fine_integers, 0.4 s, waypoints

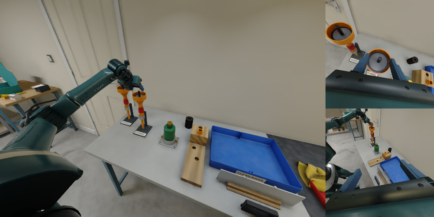R 356 -355 517, 40 78 -48, 91 -31 26, 110. L 609 454 345, 69 14 -71, 20 -98 0, 58. Base. Head 26 32. Camera 110 39 599, 76 37 -53, 44 -90 0
35582,-35462,51705,-18440,-15392,-13194,11000,60938,45375,34550,-28155,-2782,-11700,5774,0,0,0,4532,5591

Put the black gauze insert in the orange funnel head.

35558,-35459,51712,-18439,-15394,-13196,11000,55577,48746,37609,-28160,-2784,-11679,6009,-2,-2,0,4529,5590
